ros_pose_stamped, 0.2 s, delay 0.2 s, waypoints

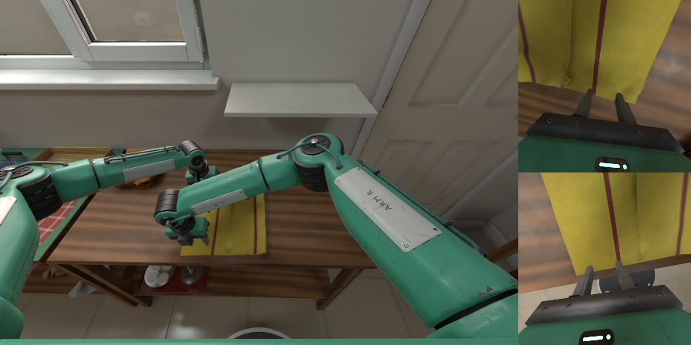R 442 193 54, 6 -10 -99, 1 -100 10, 42. L 660 191 52, 9 -11 -99, -1 99 -11, 42. Base. Head 0 45. Camera 138 -7 680, 70 0 -71, 0 -100 0
right_pose: {position: {x: 0.4425, y: 0.1929, z: 0.0541}, orientation: {x: 0.998, y: 0.005, z: 0.028, w: 0.049}}
right_gripper: {position: 0.0421}
left_pose: {position: {x: 0.6600, y: 0.1914, z: 0.0520}, orientation: {x: -0.009, y: 0.997, z: -0.054, w: 0.045}}
left_gripper: {position: 0.0416}
base: {forward: 0.0000, left: 0.0000, turn_left: 0.000}
head: {pan: -0.001, tilt: 0.785}

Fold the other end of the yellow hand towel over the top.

right_pose: {position: {x: 0.4421, y: 0.2005, z: 0.0522}, orientation: {x: 0.998, y: 0.006, z: 0.028, w: 0.052}}
left_pose: {position: {x: 0.6601, y: 0.1993, z: 0.0500}, orientation: {x: -0.009, y: 0.997, z: -0.057, w: 0.045}}
base: {forward: 0.0000, left: 0.0542, turn_left: 0.000}
head: {pan: 0.000, tilt: 0.785}
